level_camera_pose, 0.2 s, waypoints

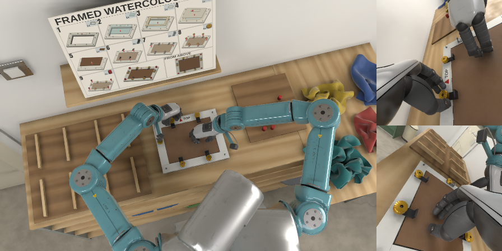R 54 1308 439, 1 100 0, -100 1 5, 19, tips 15 30 123, 23 64 124, 6 64 124. L -67 1302 520, 1 100 0, -73 0 -68, 22, tips 15 -28 124, 24 -65 125, 6 -65 126. Base. Camera 2159, 0 93 36, 100 0 0
R513827360501600500400501505019t500500500i500500500m500500500 L483825380501600500427500432022t500500500i500500500m500500500 B500500500

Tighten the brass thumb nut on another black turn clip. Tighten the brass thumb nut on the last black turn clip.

R514829360500600500400500504027t500496502i501504502m501503501 L483826380501600500427500432022
